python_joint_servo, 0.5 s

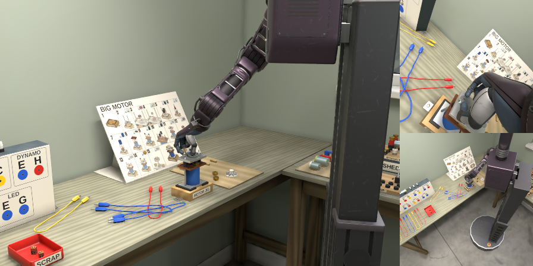R joints 28 54 -80 107 1 -70 108, 382 -251 142, 0 0 -100, 87 -50 0, 6, tips 15 25 90, 15 51 92, 5 37 54, -9 35 48, -18 35 44. Torso joints 925. Base. Camera 84 1118 599, 17 -95 -26, -98 -18 0
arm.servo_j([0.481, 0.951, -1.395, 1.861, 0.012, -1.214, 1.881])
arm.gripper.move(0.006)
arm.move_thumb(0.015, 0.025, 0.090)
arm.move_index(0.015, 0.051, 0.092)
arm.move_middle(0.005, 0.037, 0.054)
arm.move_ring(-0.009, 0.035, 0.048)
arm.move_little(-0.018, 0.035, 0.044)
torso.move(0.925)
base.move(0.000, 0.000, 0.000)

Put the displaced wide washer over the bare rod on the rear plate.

arm.servo_j([0.471, 0.936, -1.396, 1.828, -0.001, -1.195, 1.888])
arm.gripper.move(0.000)
arm.move_thumb(0.015, 0.030, 0.088)
arm.move_index(0.016, 0.047, 0.090)
arm.move_middle(0.006, 0.037, 0.054)
arm.move_ring(-0.009, 0.036, 0.048)
